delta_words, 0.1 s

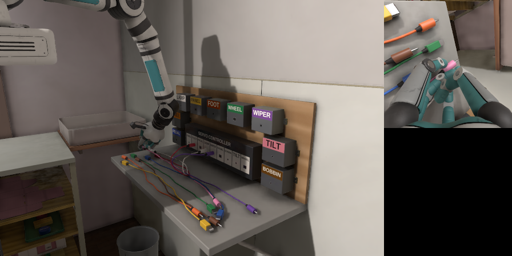R -223 372 1178, -51 75 42, 56 -8 82, 15, tips 0 -15 149, -20 6 99, 15 14 148, -5 10 145, 10 3 129. Base. Camera 415, 0 24 97, 100 2 0

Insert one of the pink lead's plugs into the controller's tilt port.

R left 3 up 41 near 12 cw 6 close 15t500507497m500500500r502493496l500500500 B500500500
